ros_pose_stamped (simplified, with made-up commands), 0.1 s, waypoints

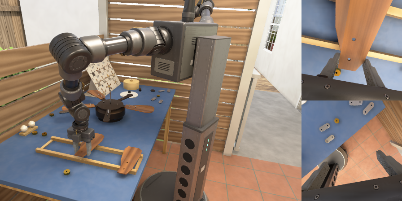R 383 -448 1075, 0 0 -100, 0 -100 0, 110. L 190 565 830, 0 0 -100, -89 -45 0, 53. Base. Camera -540 973 1436, 59 -71 -39, -75 -65 6
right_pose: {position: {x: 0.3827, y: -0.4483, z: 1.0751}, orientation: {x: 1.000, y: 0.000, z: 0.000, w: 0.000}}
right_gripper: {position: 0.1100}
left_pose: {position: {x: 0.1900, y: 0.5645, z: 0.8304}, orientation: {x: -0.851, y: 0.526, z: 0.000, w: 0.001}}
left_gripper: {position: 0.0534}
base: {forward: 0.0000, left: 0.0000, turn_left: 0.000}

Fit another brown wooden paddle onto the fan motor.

right_pose: {position: {x: 0.3821, y: -0.4495, z: 1.0751}, orientation: {x: 1.000, y: 0.000, z: 0.000, w: 0.000}}
left_pose: {position: {x: 0.2124, y: 0.5149, z: 0.8926}, orientation: {x: -0.850, y: 0.527, z: 0.000, w: 0.001}}
left_gripper: {position: 0.0425}
base: {forward: 0.0001, left: 0.0000, turn_left: -0.001}
